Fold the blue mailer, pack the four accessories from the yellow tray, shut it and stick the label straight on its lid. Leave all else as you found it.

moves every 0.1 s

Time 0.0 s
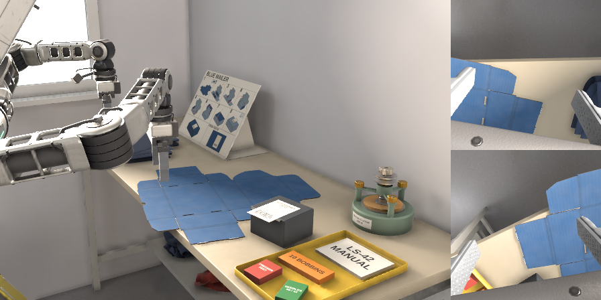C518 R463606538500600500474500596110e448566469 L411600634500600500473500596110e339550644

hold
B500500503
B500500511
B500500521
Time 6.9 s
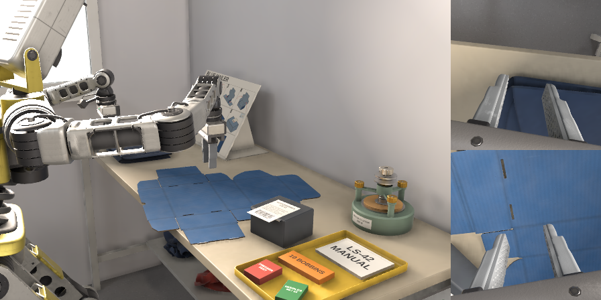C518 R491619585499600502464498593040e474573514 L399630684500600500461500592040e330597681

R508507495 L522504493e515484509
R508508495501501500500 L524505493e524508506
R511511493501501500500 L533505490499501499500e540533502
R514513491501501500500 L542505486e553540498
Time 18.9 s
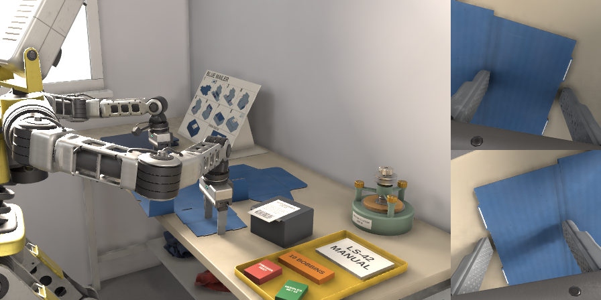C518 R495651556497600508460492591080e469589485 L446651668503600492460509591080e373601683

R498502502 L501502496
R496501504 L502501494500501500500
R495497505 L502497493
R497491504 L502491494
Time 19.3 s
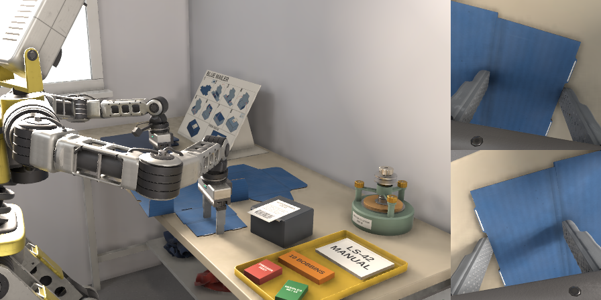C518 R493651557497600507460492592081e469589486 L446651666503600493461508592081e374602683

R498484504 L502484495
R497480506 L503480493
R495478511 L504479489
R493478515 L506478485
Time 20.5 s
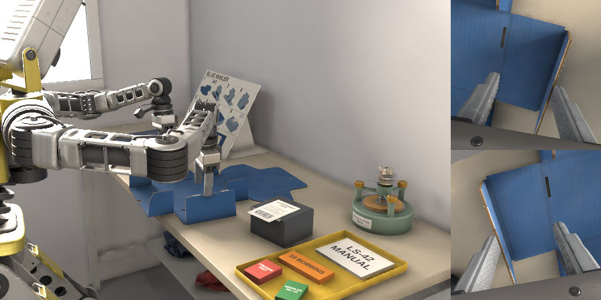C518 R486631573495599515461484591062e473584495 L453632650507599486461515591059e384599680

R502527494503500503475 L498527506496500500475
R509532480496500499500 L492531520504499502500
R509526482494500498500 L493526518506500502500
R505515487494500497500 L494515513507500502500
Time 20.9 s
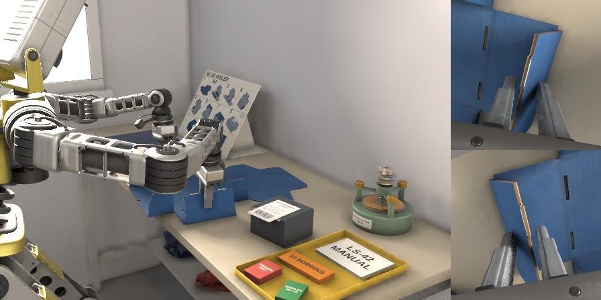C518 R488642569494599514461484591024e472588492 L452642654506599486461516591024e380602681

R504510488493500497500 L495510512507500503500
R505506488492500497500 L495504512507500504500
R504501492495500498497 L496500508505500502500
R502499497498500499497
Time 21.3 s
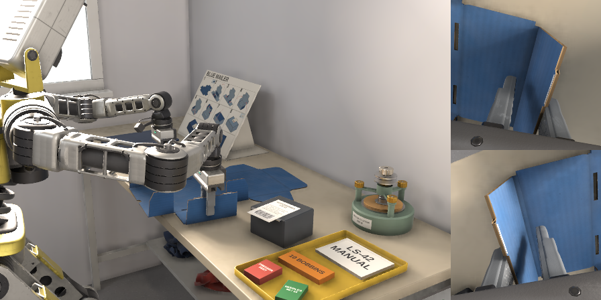C518 R490645565497600505461494592024e472588492 L450645658502600494461506592024e380602681

hold
R500500500500500500479 L500500500500500500476
hold
hold
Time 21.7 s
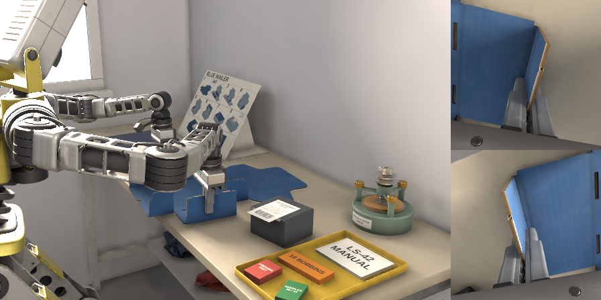C518 R490645564498600505461495592002e472587492 L450645658502600495461505592003e380602681

hold
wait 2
R498486504497500498500 L501486496503500501500e508490500
R496471509495500497500 L503471492505500503500
R493465516495500497500 L506466485506500503500e522480496
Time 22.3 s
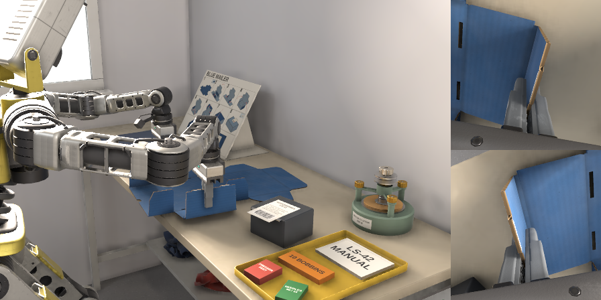C518 R490639566500600500461500592002e473584495 L450639657500600500461500592002e383598680

R490468521496499498500 L508469479504500502500e524474495
R489473526496499498500 L511473474504500502500e525472493
R487478530496500498500 L513478470504500502500e529472488
R486485534496500498500 L514485467504500502500e531472484
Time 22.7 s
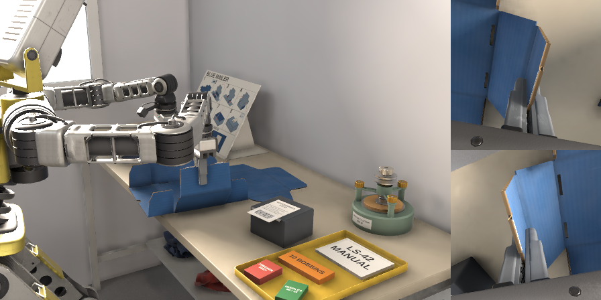C518 R485627575504600491461510592002e475578509 L454627648496600509461490591002e394587677

R487492530498499499538e499490532 L513492471502500501538e524476485
R498501506507499503500e500501493 L502501495493500497500e494492504
R510508479516500506540 L490508523484500493536e461506524
R515514463514500505524 L483514537486500494500
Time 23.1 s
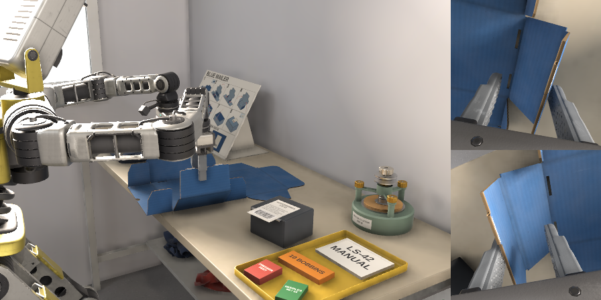C518 R485626577500600499461501592042e475578507 L455626646499600501460499592056e392582679

R516516461507500503500 L483516538
R515505465502500501500 L486505535
R513489471 L488489529
R508471483 L492471518
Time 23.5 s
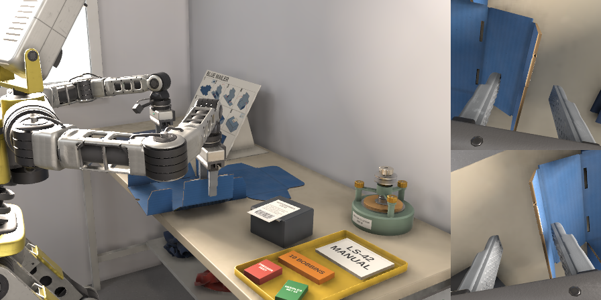C518 R490629564498600505461494592056e472580491 L449629659502600495461505592056e379584684

R502462493499502500514 L498462507500502500514
R490473504499514500500 L509473496500514500500
R479491511498527500500 L518491488502526500500
R475500514497533500500 L523500485503532500500
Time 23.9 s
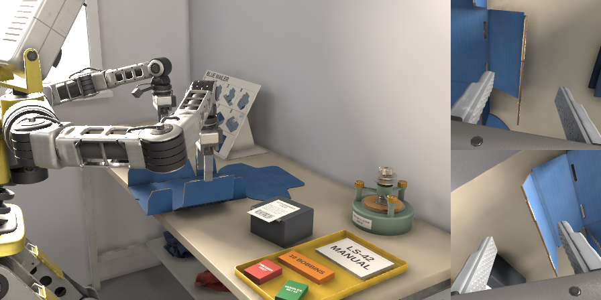C518 R487617563499600504480496598070e472576492 L452617660501600496480504598070e384580683

R474501515498534500500e503493513 L524501485502533500500
R473503516498534500500 L524502485502533500500
R471505518499534500500 L525504483502533499522
R467508521500534500500 L528508481500533498500
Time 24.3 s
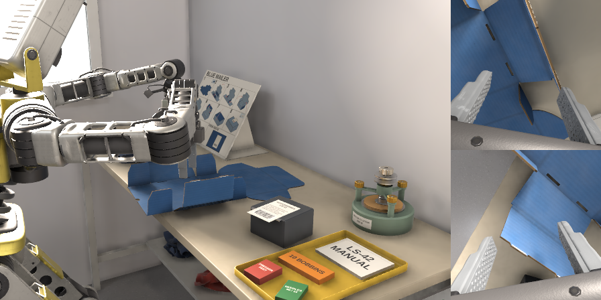C518 R475618570501600501530499595070e473574498 L462618653500600499529501596091e396579677

R464510524501534499500 L530511479498533497500e523501484
R462513527502534498500 L532513477497533496500
R461516529503534498500 L534514476497533495500
R460518530504534498500 L534518475496532495500
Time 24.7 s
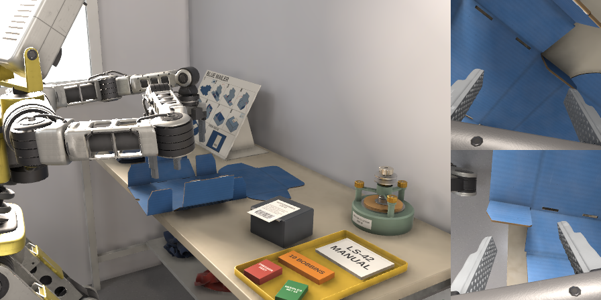C518 R461623580504600502568496573070e475575511 L474622645503600494567502575092e406581668

R462521529503532498500 L533520476496531495500
R472528522502522498500 L525528482497524496500
R484536515502512499500 L515536489498515497500
R492540510501505500500 L507541495
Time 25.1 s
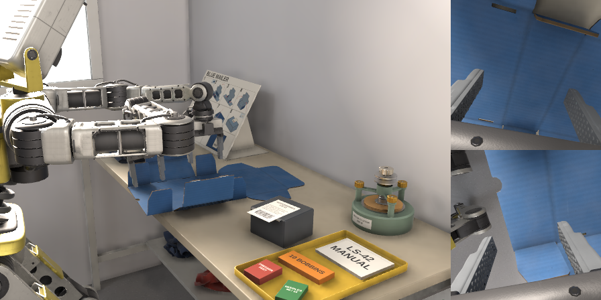C518 R447636591508600503591491541070e474580524 L487635635505599487591501541092e414587659

R496540508e498519508 L503541498500502499500
R498534505e498516505 L500535499
R499525502e499512501 L500528500
R500513500 L500522500
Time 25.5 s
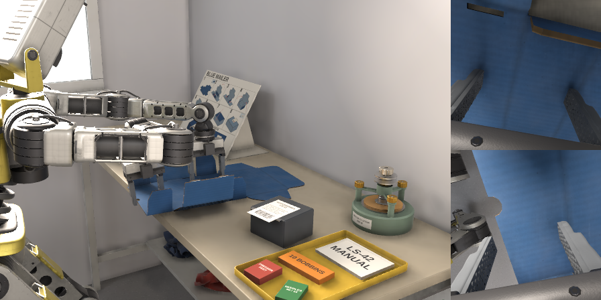C518 R446649593508600503591491540070e473587527 L487649635505599487592500539092e414594658

L500519500
L500518500
hold
hold
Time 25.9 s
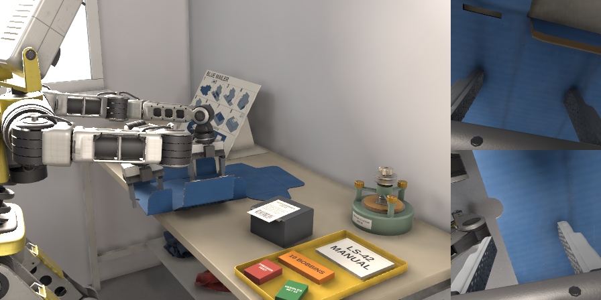C518 R445651593508600504591491540070e473588527 L487651635505599487592500539092e414595657

hold
hold
R503501502
hold
hold
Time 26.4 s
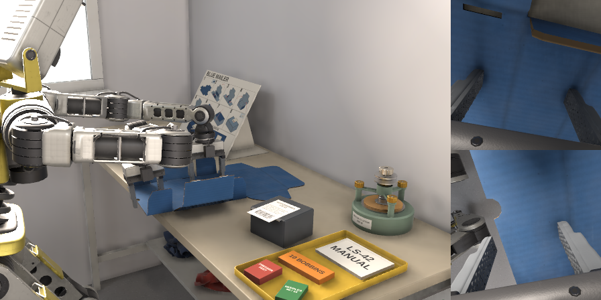C518 R446651594508600504591491540070e473588527 L487651635505599487592500539092e414595657

R502500501
hold
R502501502
R502501507
R502501512
R504501511
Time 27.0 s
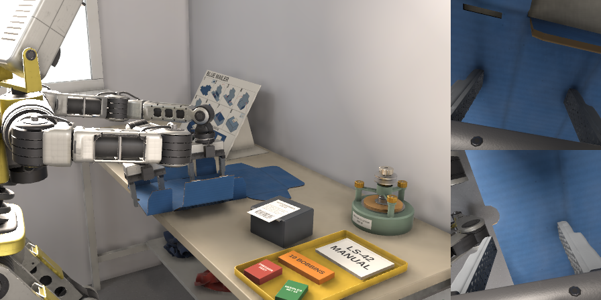C518 R446651595508600504591491540070e472588529 L487651635505599487592500539092e414595657

R506501506
R507501503
R508500504
R508499504
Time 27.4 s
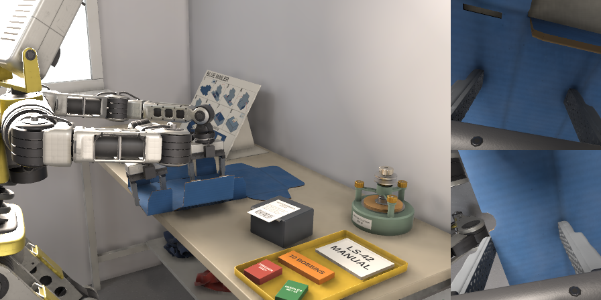C518 R447651597507600503591492540072e472588530 L487651635506599487592500539092e414595657

R508497504
R508494504 L499518499
R509490504
R510485505
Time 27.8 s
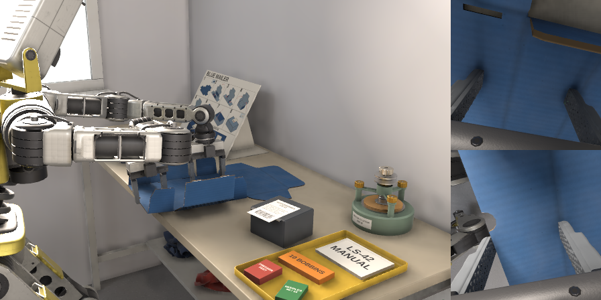C518 R447649597507600502591493541072e472587530 L488651635506599487592500539092e415595657

R512481506
R515480508
R518479509
R522481511
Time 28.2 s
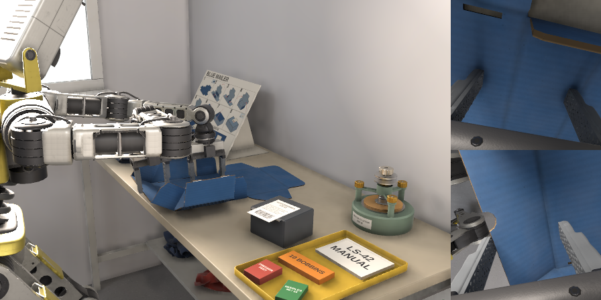C518 R450641598506600502591493541072e472583530 L488651635506599487592500540092e415595657

R525483512
R526488512503501495500
R526492512504501492500
R525496511505500490500
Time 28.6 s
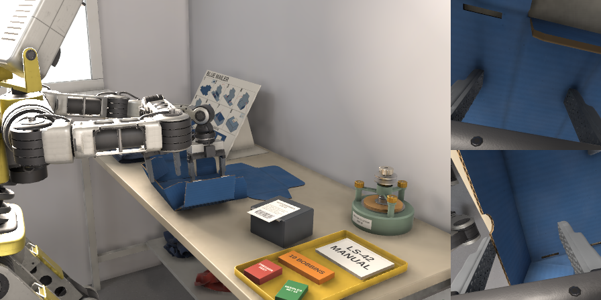C518 R459634603511599505591488540071e472579531 L488651635506599487592500540092e415595657

R524502510505502490500
R516514505502510496500
R507525499499518504500
R502526496498520507500
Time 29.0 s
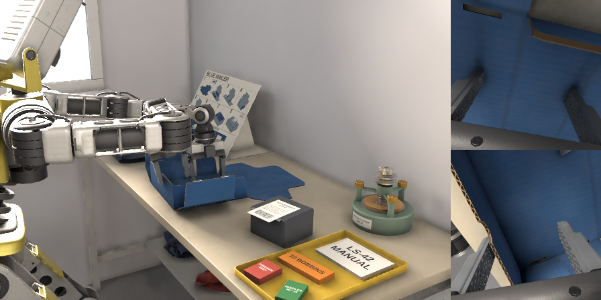C518 R464638604516599505595484527071e472581531 L488651635506599487592500540092e415595657

R501521496498518507500
R501519497499517507500
R501519497500517507500
R501520497500513506500
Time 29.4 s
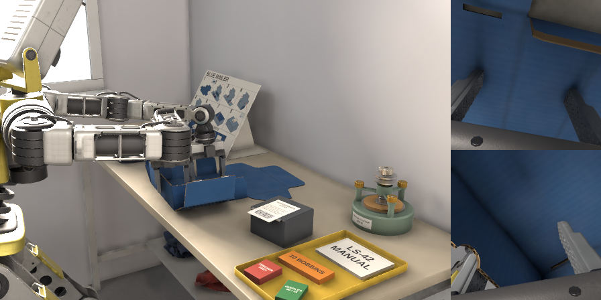C518 R463646602505600500600495503071e472586531 L488651635506599487592500540092e415595657

R501521498500509506500
R501522499500508506500
R501521499500507505500 L500515501500500500500
R501518499500505504500 L505501514
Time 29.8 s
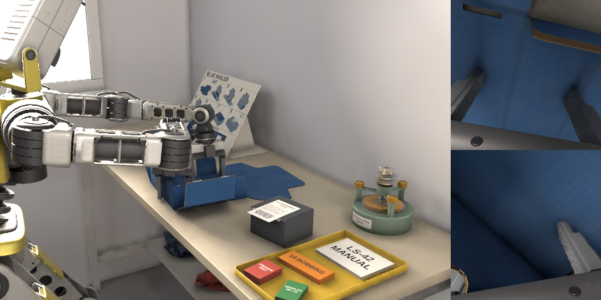C518 R463651602499600501600501492070e472590530 L488651635506599487592500540092e415595657

L508487530502499501500e503485501
L500483546507499503500
L487489547512500505500
L488498532509500504500
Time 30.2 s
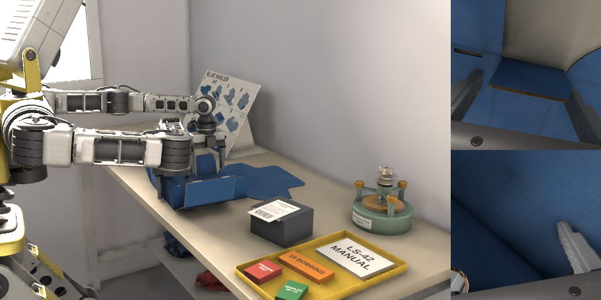C518 R463651602499600502599501490070e472590530 L486646651501600497592500540092e414589659

hold
hold
L502502501
L500500501500500500496
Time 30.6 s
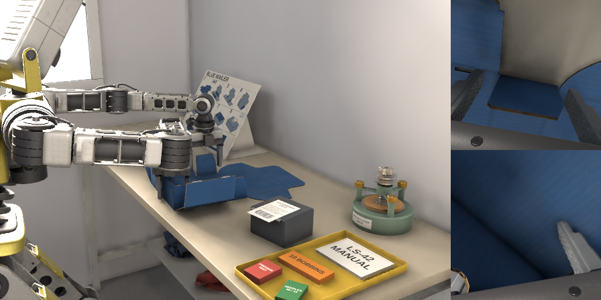C518 R463651602500600502599501490070e472590530 L485646654500600500592500540092e413589660

L496493498
L491486495
L487482493
L483483492
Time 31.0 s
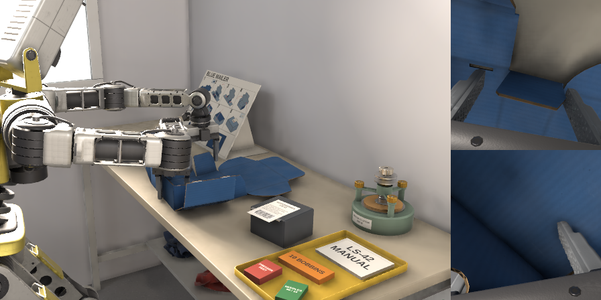C518 R463651602500600502599501490070e472590530 L482639652502600501592498540089e410587664

L479485490
L476489489
L473494488e485495514
L471499487e483498514
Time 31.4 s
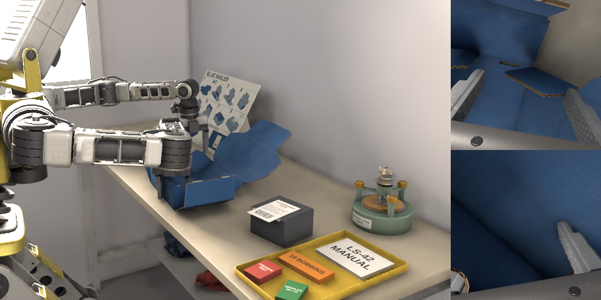C518 R463651602500600502599501490070e472590530 L473632648503600501592497540089e403584671

L470504487
L471509488
L473515488
L476519490499500504484
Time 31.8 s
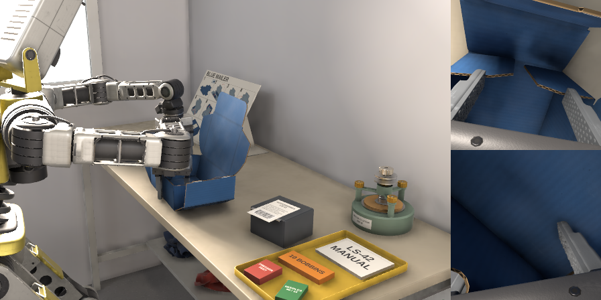C518 R463651602500600502599501490070e472590530 L461632643503600501592497540088e396585676

L488518495
L496517498
L502515501
hold
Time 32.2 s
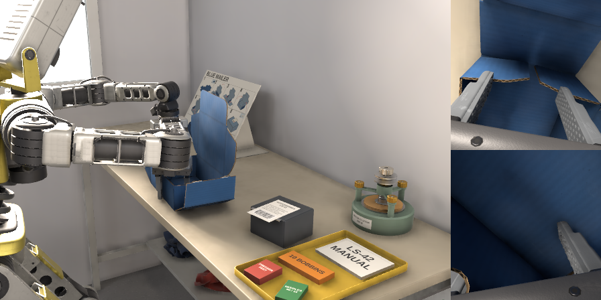C518 R463651602500600502599500489070e472590530 L458633641501600501592499540072e395586677

hold
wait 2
R504508494499486503500
R507497490499472502500
R509485490499466501500
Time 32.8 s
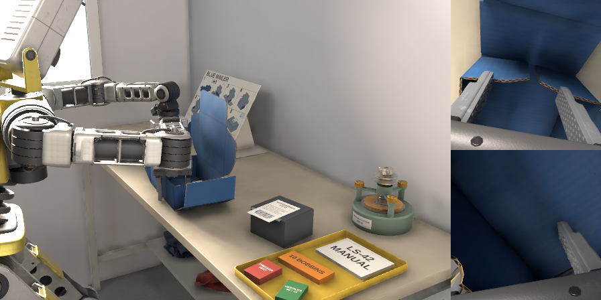C518 R464651600500600500600500509070e472589528 L458633641501600501592499540072e395586677

R505473493500465500500
R501464495500465500500
R499459496500465500460 L502515501499500501500
R502458493502466501460
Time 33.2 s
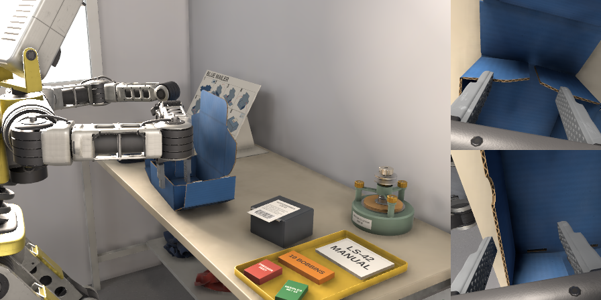C518 R465636597501600501581499558059e474581525 L458633641501600501592499540072e395586677

R508462486503468501462
R519470474507473501500
R525479464510477502500
R529487459511479501500
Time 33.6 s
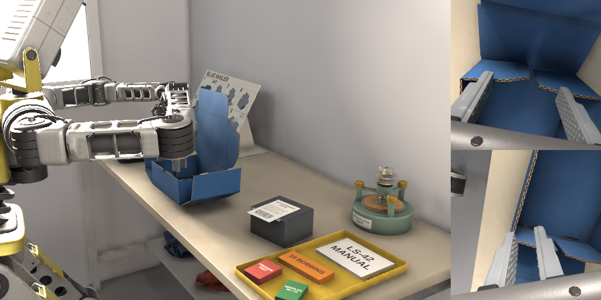C518 R471622586497599511551492586021e475577509 L458633641501600500591499540072e395586677

R530491457511479498500
R530496456511480492500
R530501455510481488500
R529505455510482485500
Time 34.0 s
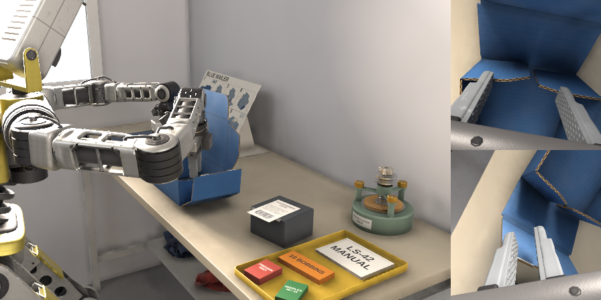C518 R484619567502596527522473594021e469580483 L458633641501600500592499540072e395586677

R527510455511484484500
R520522461512490486500
R513536469514497490514
R505545484517501496500
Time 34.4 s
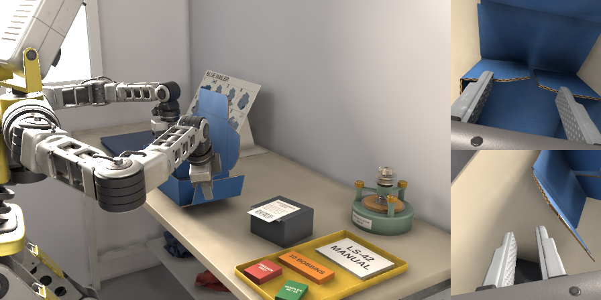C518 R492628550516588546500454589035e453585460 L458633641501600500592499540072e395586677

R501546498520503500519
R501536519520502502500
R502522536518501503500e511513512
R503510546514499503500e520513521
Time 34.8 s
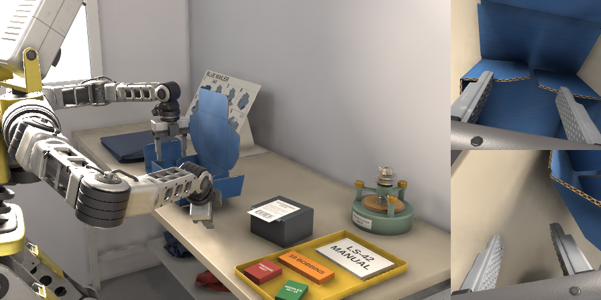C518 R492643556516571568503431572054e449589457 L458633641501600500592499540072e395586677

R504501547509497500500
R497498541504494495500
R489497535501493490504
R485492530498494487500
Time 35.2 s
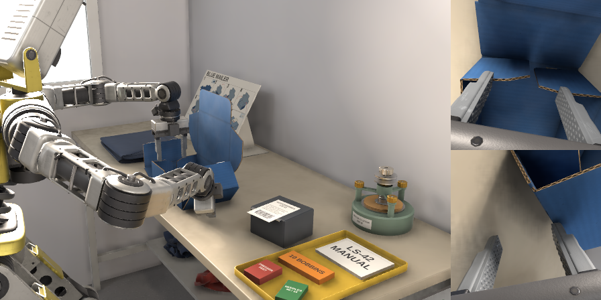C518 R492640572516563576493424564058e456593465 L458633641501600500591499541072e395586677

R483490528496495487500
R481492527493494488500
R482492527491493488504
R486489531492494491500
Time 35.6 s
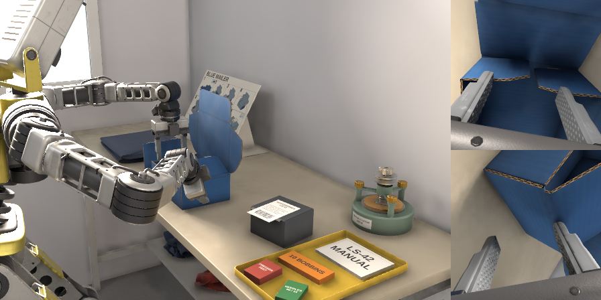C518 R486635583523564573475432568061e461595472 L458633642501600500592499540072e395586677

R486488537494496495500 L499515500500500501486
R492496527488498494500
R498502510482499492497 L500514501
R500506503479500491500e514487533
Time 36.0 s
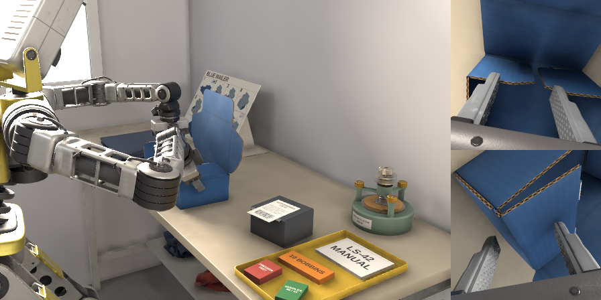C518 R482632593527573563465447577062e469594487 L458633641500600500592501540058e395586676

R500508502478500490494e513486536
R501508501478500490500e511486536
R502509500479500491495
R502511499478501491500
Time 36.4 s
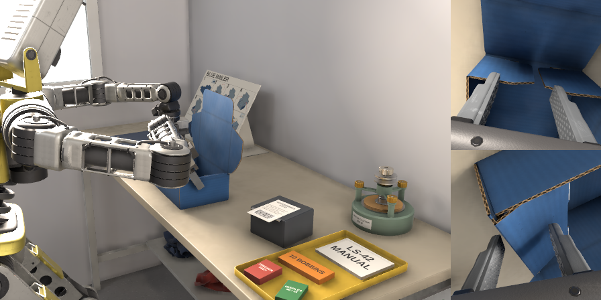C518 R482635593539584538460479589051e474588502 L458633641499600500592501540059e396586676

R502512498479501492495
R502516498487500495500
R503520497495500498492
R504519495499500500500
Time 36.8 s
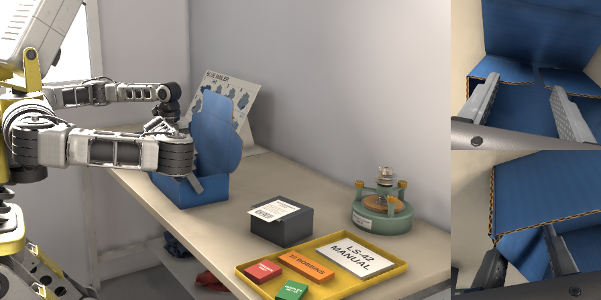C518 R482640592546586520459500591039e474587512 L458633641499600499592501540058e396586676

R504513494500500501486
R504510493
R506507490499501500474
R505506492
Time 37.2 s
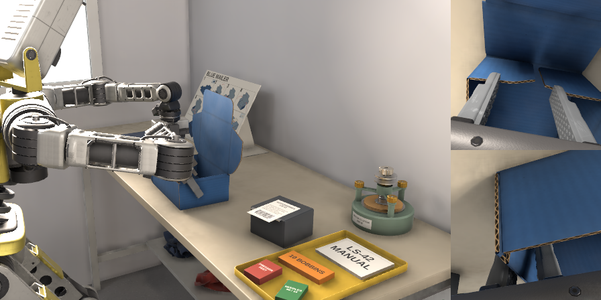C518 R483643590546586522459499591013e474588508 L458633641499600499592502540058e396586676

R500501504500500500500 L502501500500500500500
hold
hold
hold
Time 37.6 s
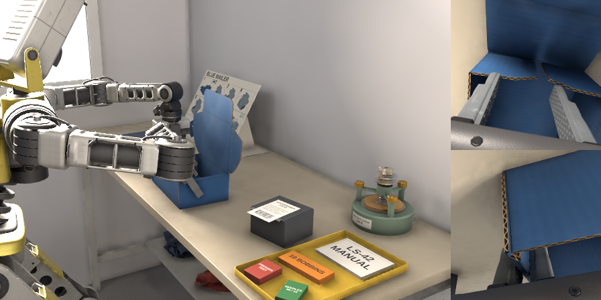C518 R483643591545586522458499591009e474588509 L458633641498600499592502540058e396586676

L500501500500500499500
hold
hold
R501501499501502500500 L499506500
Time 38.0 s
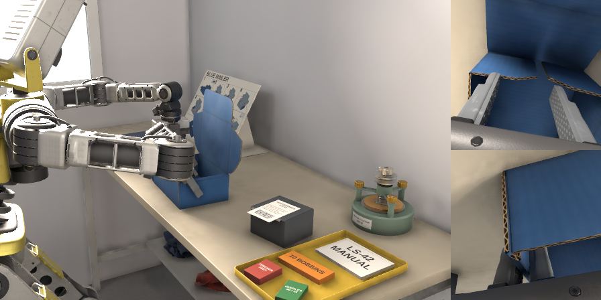C518 R483643591546586522458500591008e474588509 L458633641499600499592501540058e396586676

R502503495500503500500 L499512501501500499500
R502504494500504501500 L499515501501500498500
hold
hold
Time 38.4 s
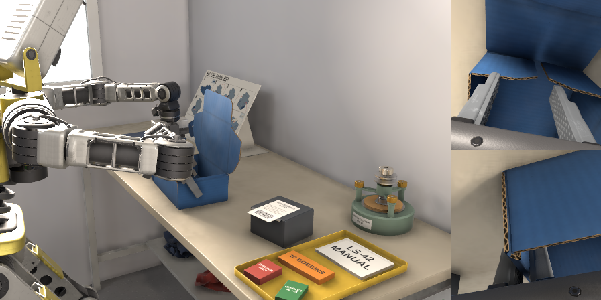C518 R482643591546586521459499591008e474588509 L458633641501600499591499540058e395586677

R506511498500502500508
R509517501500501500500
R511524504
R511527505499500501508
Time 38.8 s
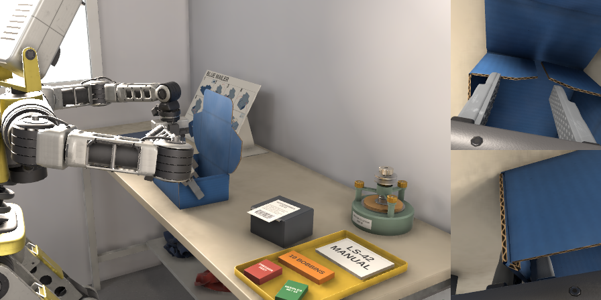C518 R483645591547586522459499591010e474590510 L458633641501600499591500540057e395586676

R507524503498500502500
hold
hold
R505517501499501499514
